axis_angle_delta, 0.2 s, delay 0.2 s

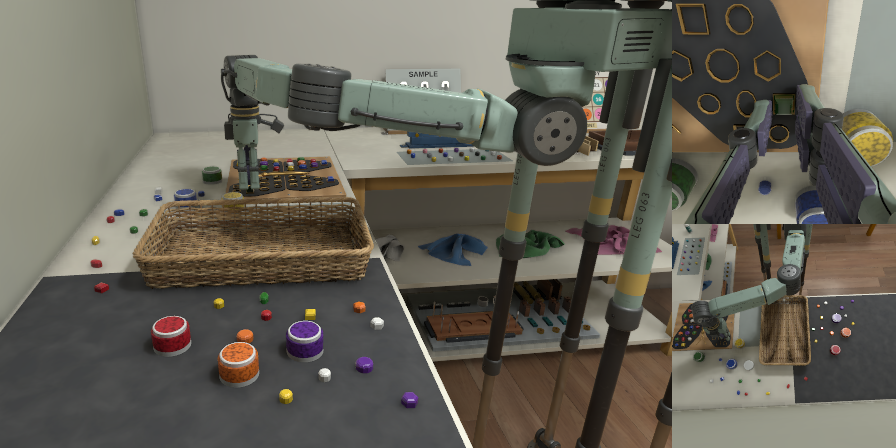R 588 -506 44, 0 0 -100, 28 96 0, 20. Base. Camera 868 635 437, -37 -84 -40, -92 40 0

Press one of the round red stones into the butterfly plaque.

position: 1.1 4.9 6.3; rotation: -0.02 -0.02 1.00 2.5; gripper: 2.7
